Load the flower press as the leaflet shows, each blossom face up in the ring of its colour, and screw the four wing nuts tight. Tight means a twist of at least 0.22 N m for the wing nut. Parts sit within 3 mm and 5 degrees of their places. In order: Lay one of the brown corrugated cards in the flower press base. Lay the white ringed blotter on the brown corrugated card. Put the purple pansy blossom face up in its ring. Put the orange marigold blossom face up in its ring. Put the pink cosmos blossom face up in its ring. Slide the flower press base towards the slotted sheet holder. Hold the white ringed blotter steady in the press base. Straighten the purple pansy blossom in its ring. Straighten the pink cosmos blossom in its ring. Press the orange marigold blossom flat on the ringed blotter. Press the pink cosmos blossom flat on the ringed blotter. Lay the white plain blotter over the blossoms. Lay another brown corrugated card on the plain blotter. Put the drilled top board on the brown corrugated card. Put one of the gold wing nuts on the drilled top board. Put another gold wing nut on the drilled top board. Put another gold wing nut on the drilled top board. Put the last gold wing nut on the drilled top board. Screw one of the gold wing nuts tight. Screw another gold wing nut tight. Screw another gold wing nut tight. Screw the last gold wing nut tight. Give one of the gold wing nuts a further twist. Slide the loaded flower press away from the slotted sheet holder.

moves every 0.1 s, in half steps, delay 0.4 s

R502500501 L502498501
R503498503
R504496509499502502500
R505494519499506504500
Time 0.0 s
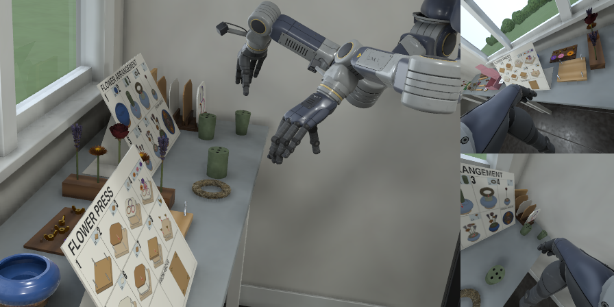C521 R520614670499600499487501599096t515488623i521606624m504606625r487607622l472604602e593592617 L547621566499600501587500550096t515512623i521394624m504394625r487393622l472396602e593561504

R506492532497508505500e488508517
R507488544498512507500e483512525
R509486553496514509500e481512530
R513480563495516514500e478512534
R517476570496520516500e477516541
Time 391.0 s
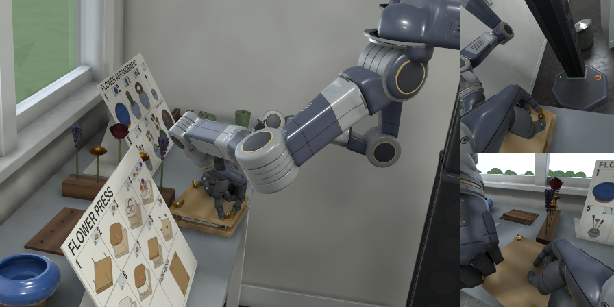C521 R506669606492582444401498512005t520532622i517560622m506544573r490540564l479539559e614639636 L514667579499600500412499453008t515469625i515438625m506456574r490460566l479461560e526602505

L502500499499538503500
L501500497497538504500t496499499e481482528
L501500497497540504500t494499499i500502499
L503500496497536504500t492499499
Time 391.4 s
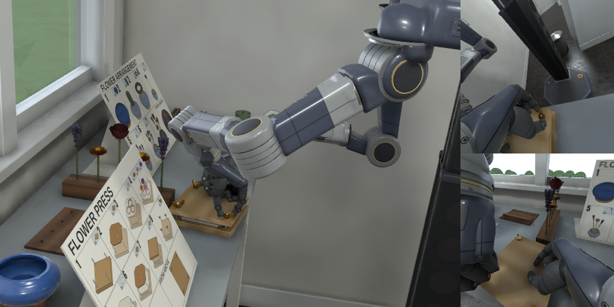C521 R506669607492582444401499512005t520532622i517560622m506544573r490540564l479539559e614639636 L514667579496600500402496481009t517470625i515436626m506456574r490460566l479461560e521599511

L501500497497528504500t491498499
L500500496498518501500t490498499i501503499
Lt494496499i501505499r500500499
Lt496491497i502510497m500501498r500500497l500500498
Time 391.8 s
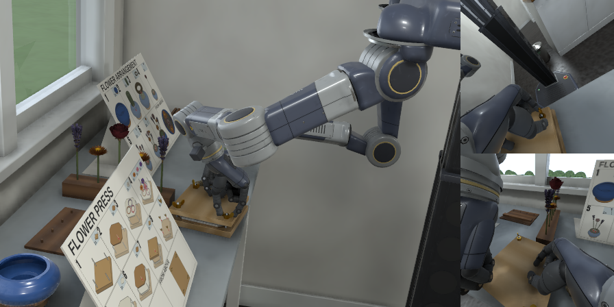C521 R507669607492582444401498512005t520532622i517560622m506544573r490540564l479539559e614639636 L514667579494600501401494509010t520470625i515436626m506456574r490460566l479461560e517596517

Lt497485495i502515495m500500497l500500497
Lt497484495i503516495m500500497r500500497
L500500496498506501500i503516495m500500497r500500497l500500497
L498500496499514503500t496487496i503516495m500500497
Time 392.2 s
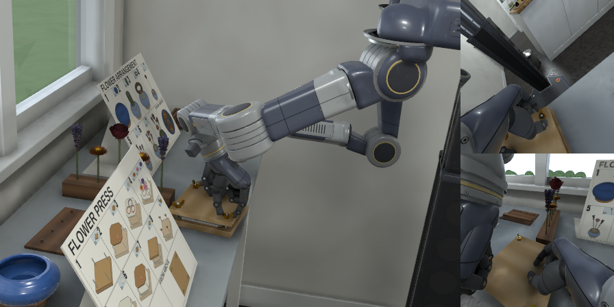C521 R507669607492582444401498512005t520532622i517560622m506544573r490540564l479539559e614639636 L514667579493600501403493522010t519470624i515436625m506456574r490460566l479461560e516595520

L498500496497524504500t495493498i502513496m500500497r500500497l501499498
L497500495497534504500t494497499i502510497m500500497r499500497l501499498e488484524
L497500495496540505500t493500500i501507498m500500497l500499498
L495500496496540505500t493502501i501504499m500500497r500499498l500500498
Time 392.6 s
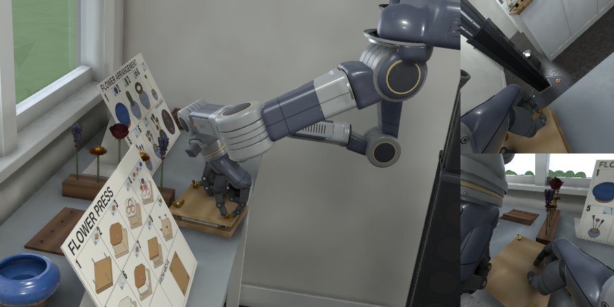C521 R507669606492582444401498512006t520531622i517560622m506544573r490540564l479539559e614639636 L515667579493600501403493524000t522461622i516439625m506456571r491460562l479461556e516595520

L495500496496536505500t492504501i501503499m500500497l500499499
L495500496497528504500t491505501i500502499m500500499r500498500
L494500497498520501500m500500502r499499502l500500502
L494500497498510501500i500502500m500500504
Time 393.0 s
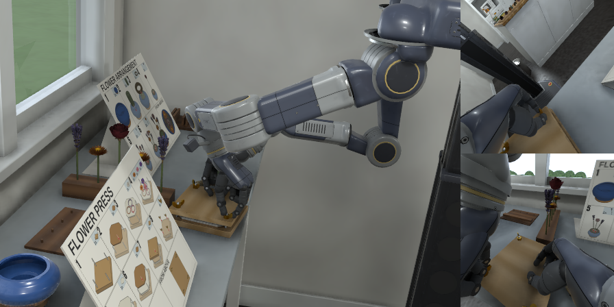C521 R507669606492582444401498512006t520531622i517560622m506544573r490540564l479539559e614639636 L515667579491600502411491545000t524461622i515439625m506456567r490460559l479460553e514592524

Lt490505502m500501504r500501503l500501503
Lt490506502m500500503r500501503
Lt490507502i500501500m500500503l501501502
L494500497499498503500t491508502i500500499r500500502
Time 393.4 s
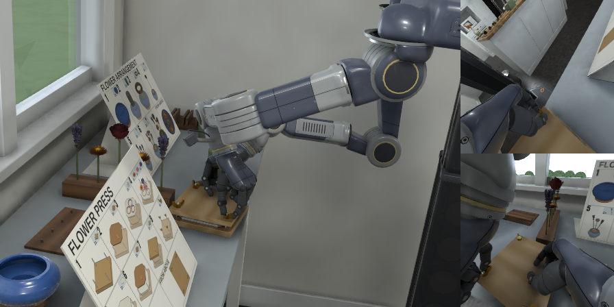C521 R507669606492582444401498512006t520531622i517560622m506544573r490540564l479539559e614639636 L515667579491600502422491562000t525461622i515438625m506456565r490458559l479459553e513591528

L494500497499492503500t491512502i500496500m500500502r500500502l500500502
L494500497501484502500t490517502i500491500m500500502r500500502l500500502
L494500497501474502500t491519502i500490500m500500502r500500502e501500488
L497500504501466502500t492520502i500493500m500500502r500500502l500500502
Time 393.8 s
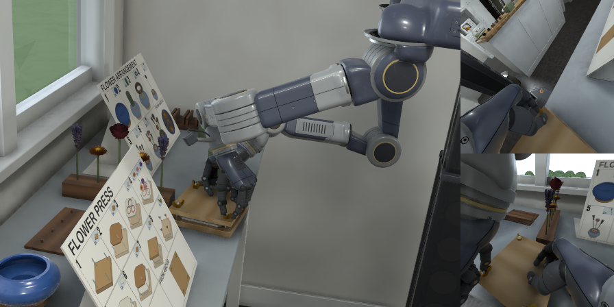C521 R507669606492582444401498512006t520531622i517560622m506544573r490540564l479539559e614639636 L515667579491600502423492563000t525461622i515438626m506456570r490460562l479460556e513591528

L500500504500462500500t493514501i500497500m500500502
L501498502500462500500t497505500
L500494500500462500500t501499500
R508520498 L500484500502462499500t502496500
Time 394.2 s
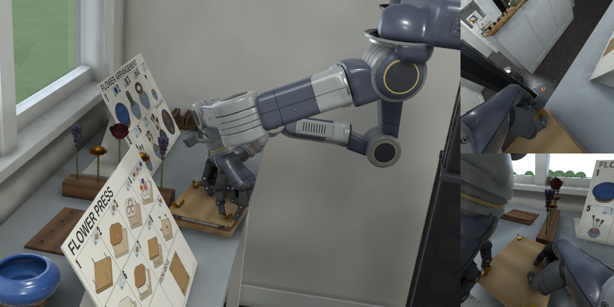C521 R507669606492582444401498512006t520531622i517560622m506544573r490540564l479539559e614639636 L514667578489599500416491553013t519471624i515430625m507456572r490460565l479461558e514591526

R506514499 L500474500502462499500e505496470
R506504499 L501466497501462497500
R506494499 L499458494499464494500
R506486503502502499500 L498458488498464492500
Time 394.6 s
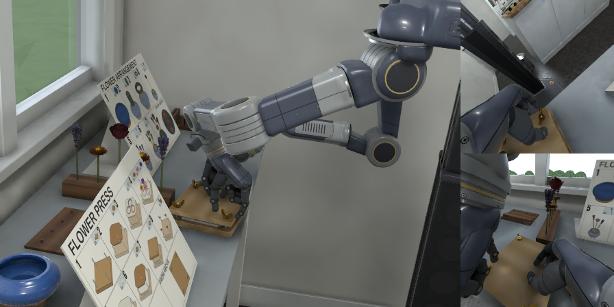C521 R507669606492582444401499512006t520530622i517560622m506544573r490540564l479539559e614639636 L514666578490599497404491527026t513483624i515427625m507456574r490460566l478461560e515593522

R506478512500504500500 L498460483500464491500
R509480529500508500500t499498500i499502500m500500501r500500502l500500501 L501462479499464489500
R514490544500514500500 L501464477499464489500e512494462
R515498551500518500500i500501500 L500468478499464489500
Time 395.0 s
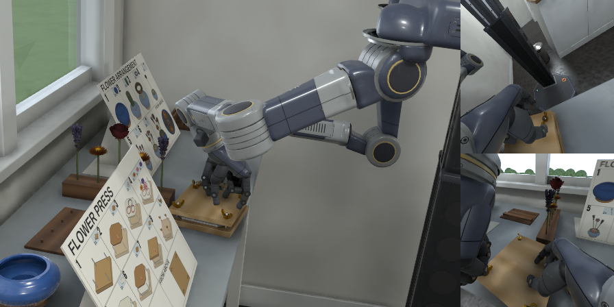C521 R507668606493583444401500512017t517524624i516569625m506544573r490540564l479539559e614639636 L514659578493600495400493499023t515480625i515427625m507456574r490460566l478461560e517593515

R514504549500518500500 L498470474499464489500
R512510541500514500500 L499470471499464489500
R508516525500508500500 L498472470499464489500
R504520512 L499474467499464489500e529500456
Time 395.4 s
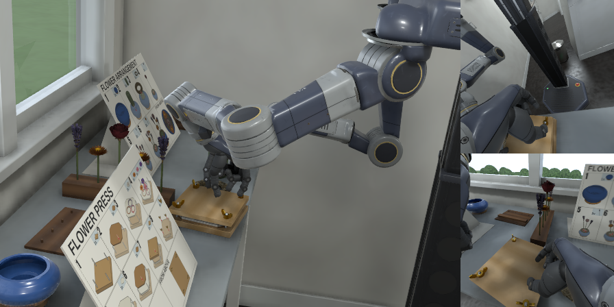C521 R509665612490583445402500519022t515521624i515573625m506544574r490540566l478539559e617639635 L514651573502600493404500472023t515480625i515427625m507456574r490460566l478461560e520592506

R502524504 L499476467499462489500e531498455
R503520501 L498478465499464489500e534500457
R502514499 L499478464499464489500e538504460
L499480464499464489500e541504461
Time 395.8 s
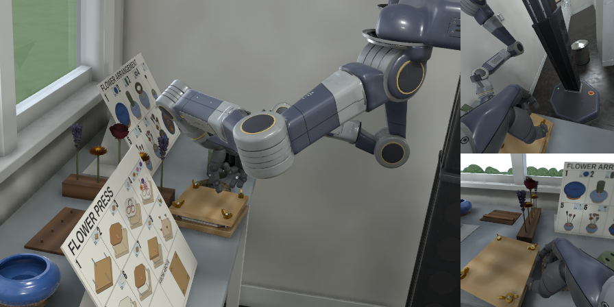C521 R511667621484583446404500529023t515521624i515573625m506544574r490540566l478539560e621638635 L513644567512599495415508447023t515480625i515427625m507456574r490460566l478461560e525593497

R502502499 L498480462501464488500e541504463
R503500501 L498480462499464489500e542504464
L498482462499464489500e543502466
L498482462499464489500e544500468
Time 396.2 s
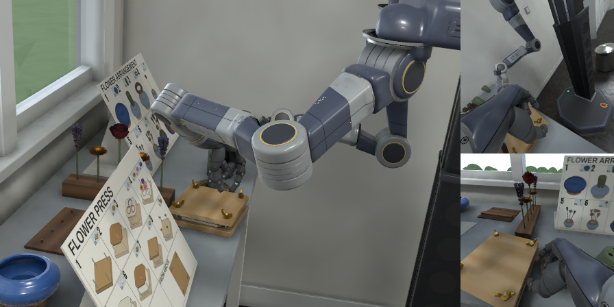C521 R511671621484583446404500529023t515521624i515573625m506544574r490540566l478539560e622638635 L513639560521598499434513426023t515480625i515427625m507456574r490460566l478461560e533593487

L498482462499464489500e545500470
L499480464499464489500e546500472
L498478462499464489500e545500474
L499478464499464489500e546498476
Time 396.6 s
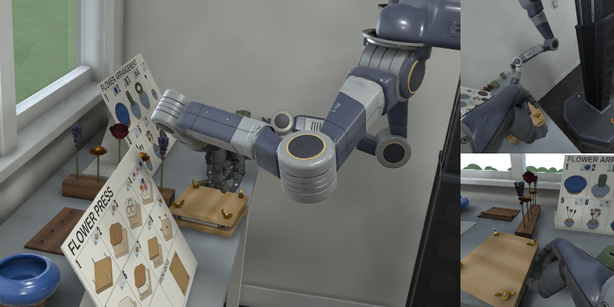C521 R511671621484583446404500529023t515521624i515573625m506544574r490540566l478539560e622638635 L512635552529596506458518411023t515480625i515427625m507456574r490460566l478461560e543593479

L500478466499466489500e545496479
L501482472500472491500e536496483
L501486481499480494500
L503492492498488496500
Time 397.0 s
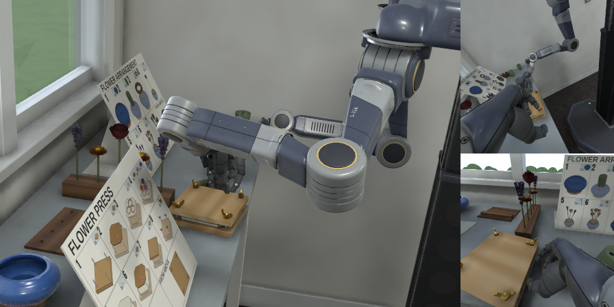C521 R511671621484583446404500529023t515521624i515573625m506544574r490540566l478539560e622638635 L512630544534593514486520403023t515480625i515427625m507456574r490460566l478461560e553593473

L502496499
hold
hold
hold
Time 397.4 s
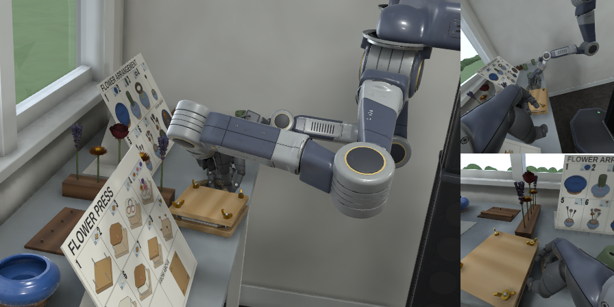C521 R511671621484583446404500529023t515521624i515573625m506544574r490540566l478539560e622638635 L512627538536591521508520402023t515480625i515427625m507456574r490460566l478461560e561593469

hold
L505498502
hold
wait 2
R502500499 Lt500508500i500492500
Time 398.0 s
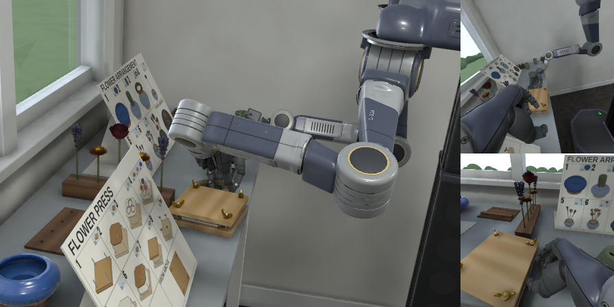C521 R511671621484583446404500529023t515521624i515573625m506544574r490540566l478539560e622638635 L512626537536591521510519402023t515480625i515427625m507456574r490460566l478461560e562593469

R500500496 Lt500517500i500483500
R498498492 Lt500524500i500477500
R495498491 Lt500525498i500478499
R494498489501498502500 Li500484498
R494498485
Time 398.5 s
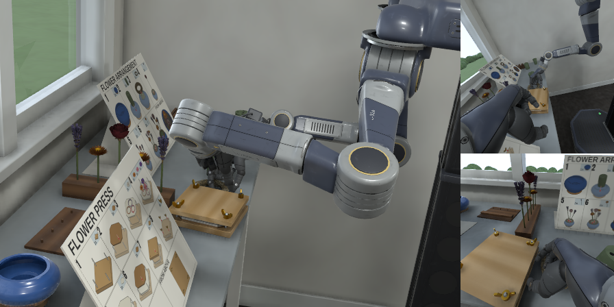C521 R511671621484583446404500529023t515521624i515573625m506544574r490540566l478539560e622638635 L512626537536591521510519402029t515484625i515422626m507456574r490460566l478461560e562593469

R494500480500496500500t501500501
R494500480500494500500t502499501
R495500482
R495498482498496501500
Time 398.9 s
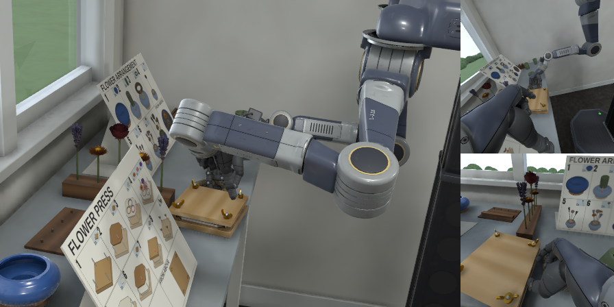C521 R509671619484583447404500528023t514521624i515573625m506544574r490540566l478539560e621638635 L512626538536591521510519402069t515510623i515396624m507456574r490460566l478461560e562593469

R496498484498496501500t503500500
R496498484500494500500i500500501
R495498482
R494500480500496500500t503500500
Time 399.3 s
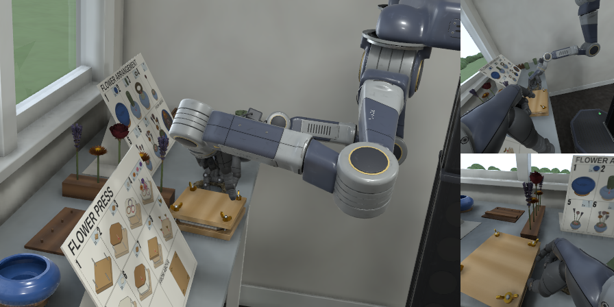C521 R508671616485583447403500526023t514520625i515573625m506544574r490540566l478539560e619639635 L512626537536591521510519402072t515512623i515394624m507456574r490460566l478461560e562593469

R495500482498496501500t503500500
R495500482498494501500i501500500
R495500482
R496500484500496500500
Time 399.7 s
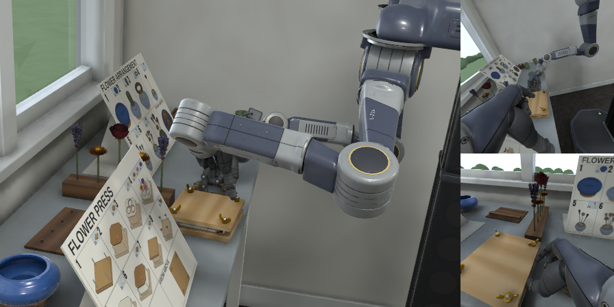C521 R507671613487583446403500523023t514520625i515574626m506544574r490540566l478539560e617639635 L512626537536591521510519402072t515512623i515394624m507456574r490460566l478461560e562593469

R498498483500496500500
R497498481500496500500i500499499
R497498481500496500500
R497498481498494501500t501501500
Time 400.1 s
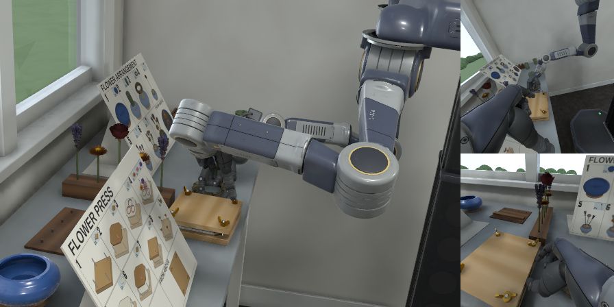C521 R505671610488583445402500520024t516520625i515574626m506544574r490540566l478539560e615639636 L512626537536591521510519402072t515512623i515394624m507456574r490460566l478461560e562593469

R495500482
R495500482500496500500
R498498483500496500500i501500500
R499498480
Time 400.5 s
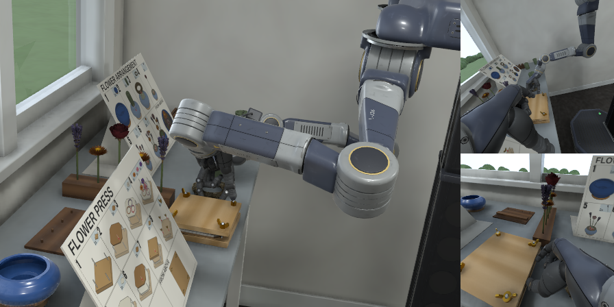C521 R504671607490583446402500518023t515520625i515573625m506544574r490540566l478539560e613639636 L512626537536591521510519402072t515512623i515394624m507456574r490460566l478461560e562593469

R499500480
R500500482
R500498482500498500500i501500501
R501498481
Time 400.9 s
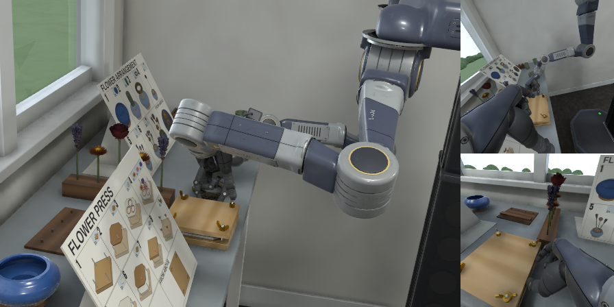C521 R503671604491583445401500515023t515521624i515573625m506544574r490540566l478539560e611639636 L512626537536591521510519402072t515512623i515394624m507456574r490460566l478461560e562593469

R501500481t501500500
R500500482i500499500
R500500482t500499500
R501500484
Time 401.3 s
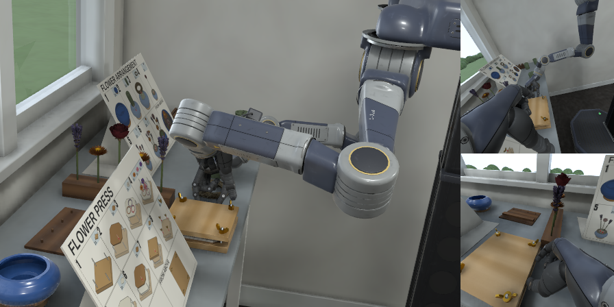C521 R502671600492583445401500515022t515521624i515573625m506544574r490540566l478539560e610639636 L512626537536591521510519402072t515512623i515394624m507456574r490460566l478461560e562593469

R502500486
R502500487
hold
Rt502499500
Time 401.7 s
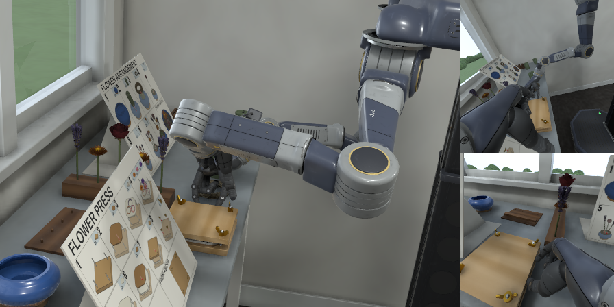C521 R502671597492583445401500515023t515521624i515573626m506544574r490540566l478539560e609639636 L512626537536591521510519402072t515512623i515394624m507456574r490460566l478461560e562593469

hold
hold
hold
hold
